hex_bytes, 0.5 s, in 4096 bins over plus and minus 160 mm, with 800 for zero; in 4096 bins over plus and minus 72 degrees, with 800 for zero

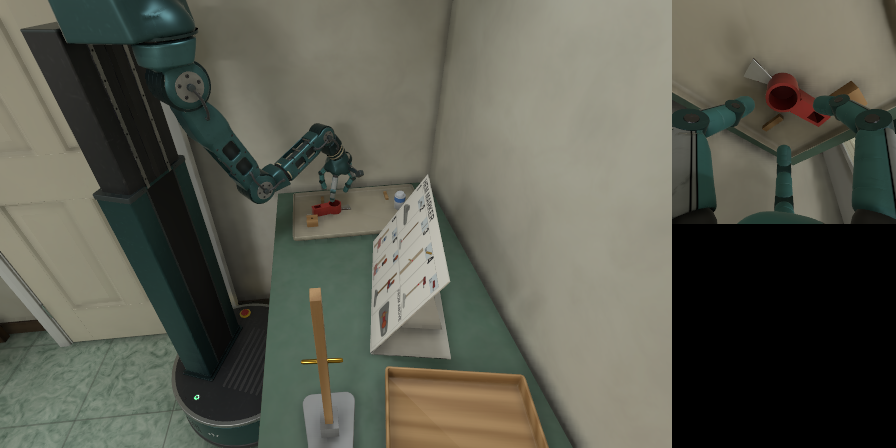R -35 703 1119, -15 98 8, -92 -11 -39, 72, tips 0 -44 152, 38 22 153, -38 22 153. Base. Camera 1517, -2 61 79, 100 4 0

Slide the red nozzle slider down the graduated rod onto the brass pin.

8357DE95E80080080083D800800800800800800800800800800800800
